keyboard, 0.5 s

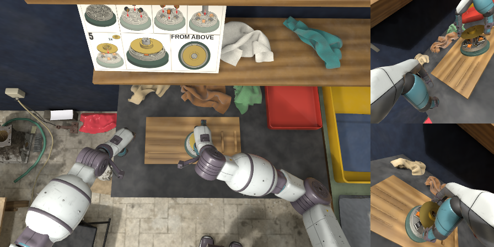R 65 1099 210, 0 100 0, 0 0 100, 88, tips 22 9 153, 30 117 157, 6 116 154. L -237 1106 198, 0 100 0, -43 0 -90, 19, tips 22 -31 153, 23 -85 155, 9 -55 92. Base. Camera 1209, 0 97 26, 100 0 0

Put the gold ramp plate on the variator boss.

R> a3 f7 x15 L> x1
